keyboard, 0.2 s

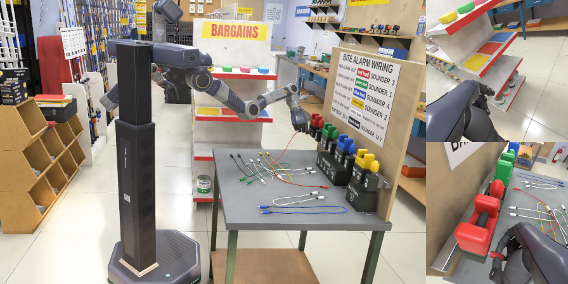R 516 540 1747, 40 90 18, -2 20 -98, 0, tips 16 37 106, 18 57 108, 6 45 63, -10 43 55, -22 42 50. L -229 480 2108, 22 97 -14, -52 0 -85, 72, tips 15 12 123, 15 -106 124, 6 -44 74, -10 -40 66, -21 -39 59. Base. Camera 661, 2 33 94, 100 -5 0

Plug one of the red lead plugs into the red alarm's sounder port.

R> d2
